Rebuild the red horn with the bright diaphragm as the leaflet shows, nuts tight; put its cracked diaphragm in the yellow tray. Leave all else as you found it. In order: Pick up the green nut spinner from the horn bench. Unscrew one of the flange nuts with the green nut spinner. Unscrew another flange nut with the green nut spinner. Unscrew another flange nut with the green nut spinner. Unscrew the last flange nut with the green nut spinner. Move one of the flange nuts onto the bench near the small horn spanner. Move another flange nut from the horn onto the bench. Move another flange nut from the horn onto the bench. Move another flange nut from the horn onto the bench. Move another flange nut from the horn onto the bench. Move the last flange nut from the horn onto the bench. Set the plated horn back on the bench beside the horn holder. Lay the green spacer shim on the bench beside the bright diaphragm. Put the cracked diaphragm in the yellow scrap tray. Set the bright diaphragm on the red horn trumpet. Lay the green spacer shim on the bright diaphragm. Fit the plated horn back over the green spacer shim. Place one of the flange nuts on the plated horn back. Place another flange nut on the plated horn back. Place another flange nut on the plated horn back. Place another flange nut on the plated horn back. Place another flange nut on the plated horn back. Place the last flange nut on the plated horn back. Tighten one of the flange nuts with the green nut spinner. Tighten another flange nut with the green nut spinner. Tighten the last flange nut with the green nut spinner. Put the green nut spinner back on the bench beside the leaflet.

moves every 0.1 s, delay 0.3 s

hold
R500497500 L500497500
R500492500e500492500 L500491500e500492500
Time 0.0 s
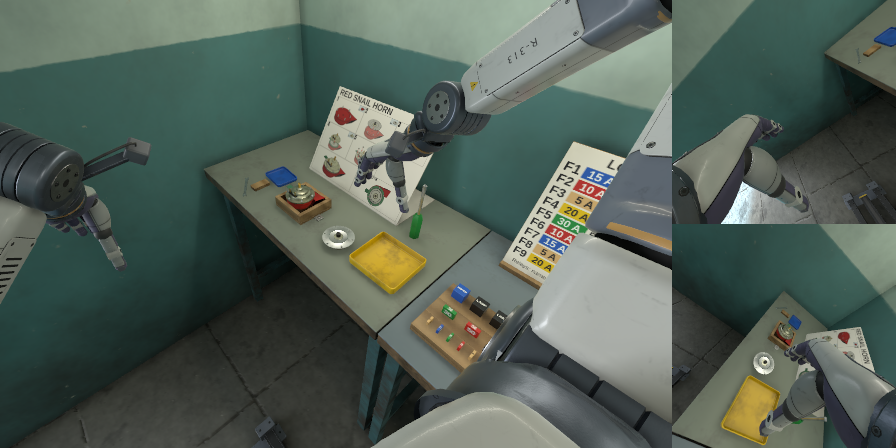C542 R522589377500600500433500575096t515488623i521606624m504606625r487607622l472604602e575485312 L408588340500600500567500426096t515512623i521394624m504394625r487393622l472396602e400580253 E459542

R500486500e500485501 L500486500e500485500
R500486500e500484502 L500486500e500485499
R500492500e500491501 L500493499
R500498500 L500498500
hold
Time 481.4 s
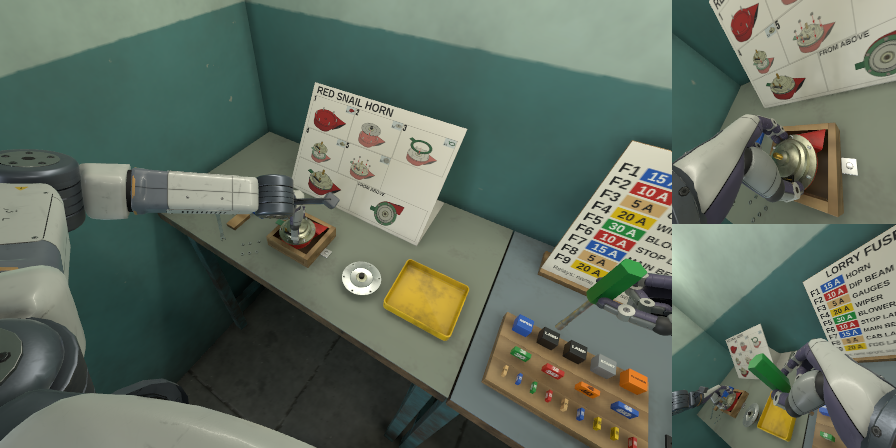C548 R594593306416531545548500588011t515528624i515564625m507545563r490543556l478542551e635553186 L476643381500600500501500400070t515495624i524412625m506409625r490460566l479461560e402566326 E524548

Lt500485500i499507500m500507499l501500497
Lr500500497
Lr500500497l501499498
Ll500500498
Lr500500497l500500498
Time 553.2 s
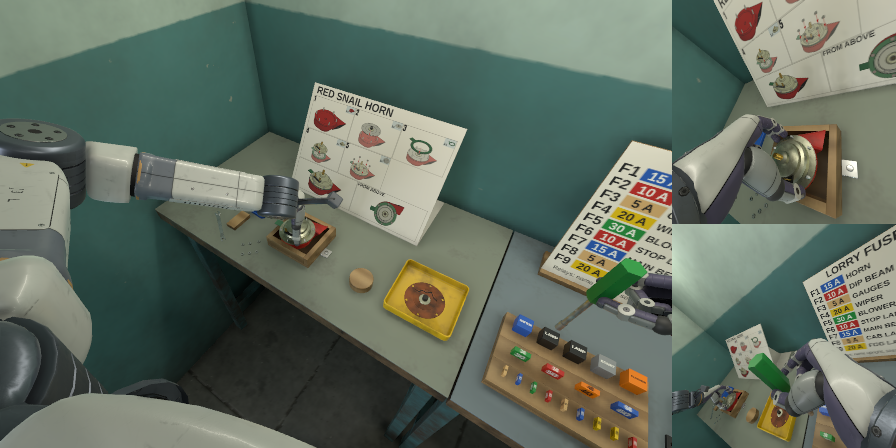C548 R594593306416531545548500588011t516528624i515564625m507545563r490543556l478542551e635553186 L476642380499600501505501400077t516499625i524407626m507408625r490460560l478460554e406558330 E524548

L500497500r500500502
L500492500r500500502l501500501
L500488500r500500502
L500482500
L500479499r500501501l500501501
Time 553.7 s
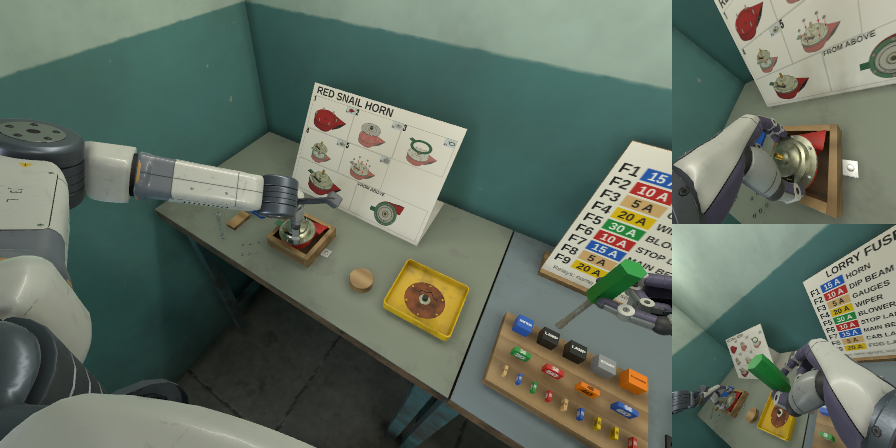C548 R594593306416531545548500588011t514528624i515564625m507545563r490543556l478542551e635553186 L476642380499600501505501400077t515499625i524407626m507408625r490459564l478460558e406558330 E524548

L500480500
L500486500
L500492500
hold
hold
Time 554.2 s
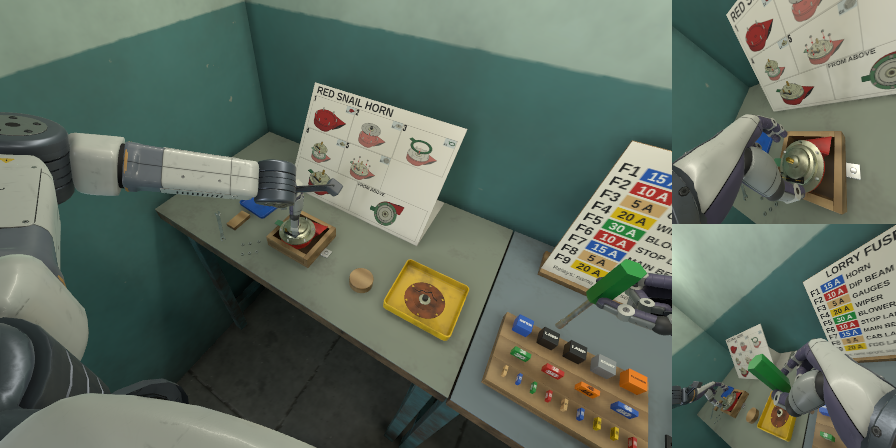C548 R594593306416531545548500588011t514528624i515564625m507545563r490543556l478542551e635553186 L476633380499600501505501400077t515499625i524407626m507408625r490460566l479461560e404555329 E524548

hold
Li499499500m500501500
Lt499503500i497496500m499513497
Lt500508500i495491500m498535483
Lt500511499i493490499m499542463
Lt500509498i494493498m501532455
hold
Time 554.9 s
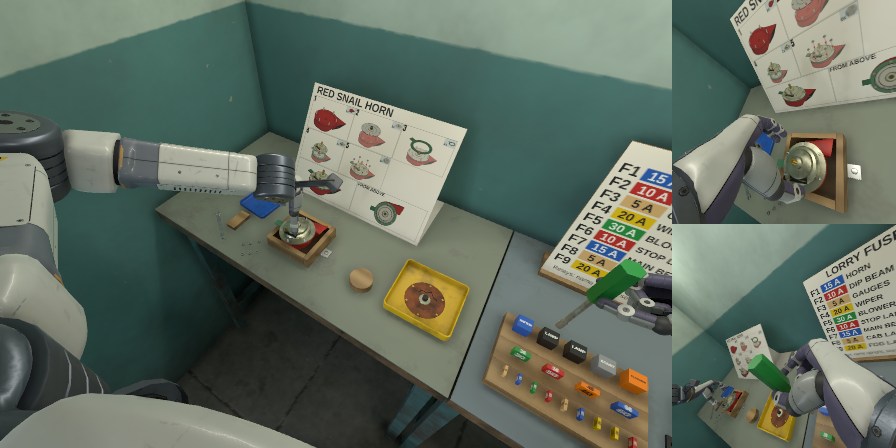C548 R594593306416531545548500588011t514528624i515564625m507545563r490543556l478542551e635553186 L476631380499600501505501400076t515500625i523406626m506411625r490460566l479461560e403554329 E524548

Li499498499
Rt502512497 Lm500501496
hold
hold
hold
